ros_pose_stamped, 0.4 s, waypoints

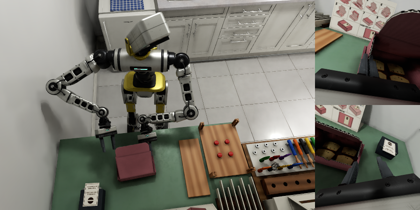R 494 -168 144, 86 20 -47, 44 -76 48, 50. L 503 64 89, 95 23 -22, 25 -97 4, 2. Base. Camera 833 101 1266, -49 0 -87, -3 100 1
right_pose: {position: {x: 0.4935, y: -0.1682, z: 0.1439}, orientation: {x: 0.789, y: 0.335, z: 0.508, w: 0.087}}
right_gripper: {position: 0.0498}
left_pose: {position: {x: 0.5034, y: 0.0641, z: 0.0886}, orientation: {x: -0.774, y: -0.109, z: -0.621, w: 0.064}}
left_gripper: {position: 0.0020}
base: {forward: 0.0000, left: 0.0000, turn_left: 0.000}

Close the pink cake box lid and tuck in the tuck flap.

right_pose: {position: {x: 0.5018, y: -0.1611, z: 0.1865}, orientation: {x: 0.742, y: 0.511, z: 0.408, w: 0.147}}
left_pose: {position: {x: 0.5038, y: 0.0640, z: 0.0880}, orientation: {x: -0.774, y: -0.109, z: -0.620, w: 0.063}}
left_gripper: {position: 0.0000}
